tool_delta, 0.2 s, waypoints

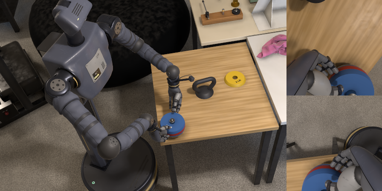R -95 1547 1047, 58 57 59, -33 82 -47, 32, tips 15 22 124, 21 69 125, 4 70 125, -13 71 121, -27 74 109. L -41 1546 1189, -21 55 -81, -22 -83 -51, 31, tips 15 -22 125, 20 -64 124, 4 -71 125, -12 -72 122, -28 -74 109. Base. Camera 1640, -11 76 64, 99 14 0

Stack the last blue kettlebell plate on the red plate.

R504505488500500500501i500501500m499501500r500501500l499499500 L499496489500500500503t500500499i501495501m500500500r500500500 B500500500
